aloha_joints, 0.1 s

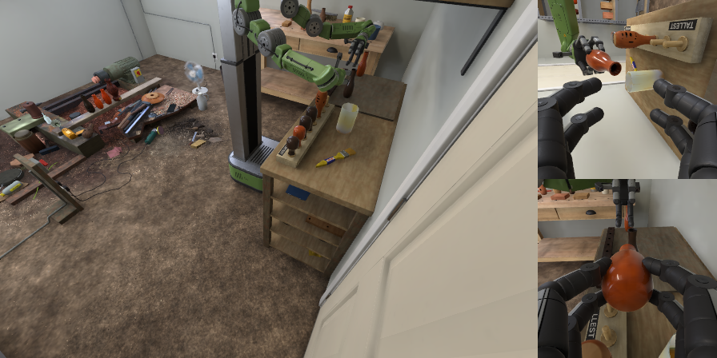R joints 18 -9 71 25 121 -135 41, 502 -97 1054, 1 95 -30, 100 -1 0, 28, tips 19 -22 146, 18 22 146, -18 24 146, -18 -23 146. L joints 25 1 46 48 136 -154 -28, 498 155 1046, 1 -95 -32, -1 32 -95, 53, tips 19 34 146, 18 -35 147, -18 -35 146, -18 35 146. Torso joints 809. Base. Camera 721 -1198 1514, -31 59 -75, 88 48 1
[0.439, 0.022, 0.794, 0.838, 2.380, -2.681, -0.497, 0.42, 0.019, 0.034, 0.146, 0.018, -0.035, 0.147, -0.018, -0.035, 0.146, -0.018, 0.035, 0.146, 0.322, -0.159, 1.240, 0.438, 2.119, -2.356, 0.724, 0.22, 0.019, -0.022, 0.146, 0.018, 0.022, 0.146, -0.018, 0.024, 0.146, -0.018, -0.023, 0.146, 0.809, 0.000, 0.000, 0.000]

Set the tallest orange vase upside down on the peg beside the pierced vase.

[0.500, 0.069, 0.869, 0.742, 2.345, -2.838, -0.426, 0.41, 0.018, 0.034, 0.146, 0.018, -0.034, 0.146, -0.018, -0.034, 0.146, -0.018, 0.034, 0.146, 0.322, -0.146, 1.254, 0.497, 1.986, -2.378, 0.774, 0.11, 0.018, 0.001, 0.136, 0.018, -0.011, 0.130, -0.018, -0.011, 0.130, -0.018, 0.011, 0.130, 0.812, 0.000, 0.000, 0.000]
